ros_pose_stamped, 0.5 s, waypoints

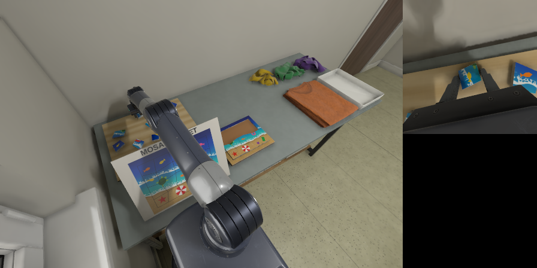R 825 81 825, 40 5 -91, 10 -99 0, 51. Base. Head -29 53. Camera 8 118 1590, 53 -29 -80, -48 -88 0
pose: {position: {x: 0.8247, y: 0.0814, z: 0.8250}, orientation: {x: -0.977, y: -0.050, z: -0.206, w: 0.013}}
gripper: {position: 0.0514}
base: {forward: 0.0000, left: 0.0000, turn_left: 0.000}
head: {pan: -0.504, tilt: 0.921}

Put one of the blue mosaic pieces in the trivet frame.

pose: {position: {x: 0.8248, y: 0.0812, z: 0.8362}, orientation: {x: -0.977, y: -0.051, z: -0.206, w: 0.010}}
gripper: {position: 0.0395}
base: {forward: 0.0005, left: 0.0006, turn_left: 0.000}
head: {pan: -0.496, tilt: 0.915}
